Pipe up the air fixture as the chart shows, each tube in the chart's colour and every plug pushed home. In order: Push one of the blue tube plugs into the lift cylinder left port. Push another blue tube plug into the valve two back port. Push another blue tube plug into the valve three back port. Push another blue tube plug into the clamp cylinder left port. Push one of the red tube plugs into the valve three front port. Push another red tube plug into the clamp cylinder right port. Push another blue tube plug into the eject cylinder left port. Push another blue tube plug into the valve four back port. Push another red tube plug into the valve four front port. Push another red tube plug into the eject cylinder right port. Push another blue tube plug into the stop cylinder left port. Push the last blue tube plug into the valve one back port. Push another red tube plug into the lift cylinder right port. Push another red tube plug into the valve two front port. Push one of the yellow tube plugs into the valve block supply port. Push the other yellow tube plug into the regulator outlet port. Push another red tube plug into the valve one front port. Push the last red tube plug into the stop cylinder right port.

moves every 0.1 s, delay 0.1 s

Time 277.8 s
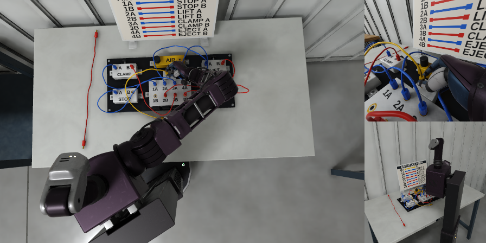C584 R480797340430570483470493595002t515529604i513550605m505538553r492536547l482535543e528709301

R499505499500500499500
R499506499
R499507499
R499509498
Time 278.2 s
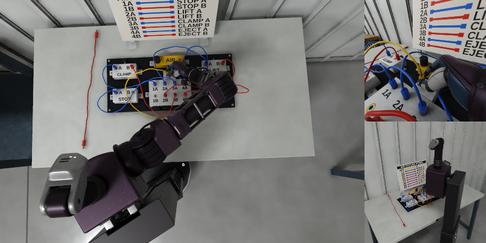C584 R480797340430570484471493595002t516529604i513549605m505538553r492536547l482535543e528710301

R499510498
R499511498
R499511497
R499511497
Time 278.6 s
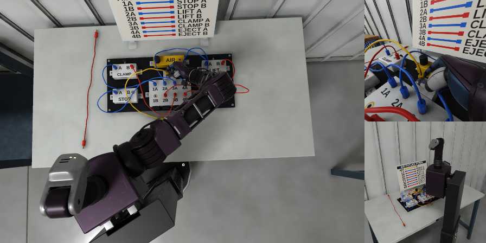C584 R480799340430570484471493595001t518530604i513550605m505538553r492536547l482535543e527711302

R498509498
R499507498
hold
hold
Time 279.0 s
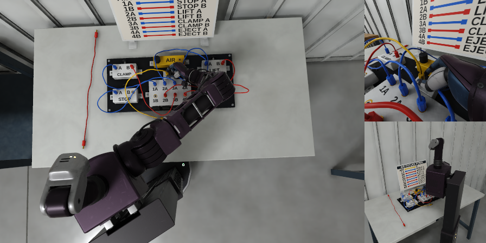C584 R480800340430570484471492595001t518530604i513550605m505538553r492536547l482535543e527712302

hold
R498502498
R498499499
R498498499
R498497500i505475488
